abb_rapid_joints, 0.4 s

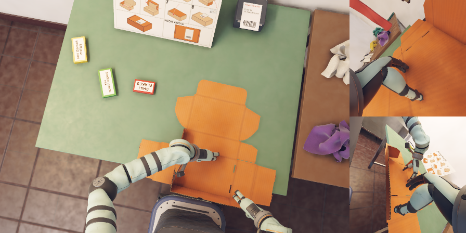R joints -1 50 -36 138 47 -66 29, 273 -142 890, 6 7 -100, 68 73 9, 56, tips 13 5 105, 18 73 105, 3 74 105. L joints 41 27 -60 81 79 -53 -17, 419 12 794, 1 -1 -100, -21 98 -1, 70, tips 12 3 105, 18 -81 105, 4 -79 105. Torso joints 327. Base. Camera 313 107 2160, 18 4 -98, 19 -98 0
T_ROB_R: MoveAbsJ [-0.7,50.4,-36.3,138.3,47.1,-66.1,28.9], vmax, fine, tool0;
T_ROB_R: g_MoveTo 55.9;
T_ROB_R: Set_thumb [12.8,5.1,104.7];
T_ROB_R: Set_index [17.8,73.4,105.2];
T_ROB_R: Set_middle [3.3,73.8,105.0];
T_ROB_L: MoveAbsJ [40.9,27.1,-60.4,81.4,79.4,-53.2,-17.0], vmax, fine, tool0;
T_ROB_L: g_MoveTo 69.9;
T_ROB_L: Set_thumb [12.3,2.6,104.8];
T_ROB_L: Set_index [17.6,-81.1,105.3];
T_ROB_L: Set_middle [3.6,-78.6,104.8];
Set_torso [326.6];
Set_base [0.0,0.0,0.0];

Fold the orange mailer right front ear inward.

T_ROB_R: MoveAbsJ [-1.1,50.2,-36.5,137.7,46.5,-65.3,28.2], vmax, fine, tool0;
T_ROB_R: g_MoveTo 56.0;
T_ROB_R: Set_thumb [12.9,4.7,104.7];
T_ROB_R: Set_index [17.8,73.6,105.2];
T_ROB_R: Set_middle [3.3,73.0,105.1];
T_ROB_L: MoveAbsJ [40.8,26.4,-60.7,79.5,79.7,-53.0,-18.1], vmax, fine, tool0;
T_ROB_L: g_MoveTo 70.8;
T_ROB_L: Set_thumb [13.2,0.7,104.7];
T_ROB_L: Set_index [17.6,-80.5,105.2];
T_ROB_L: Set_middle [2.6,-84.6,106.8];
Set_base [0.1,-0.1,0.0];
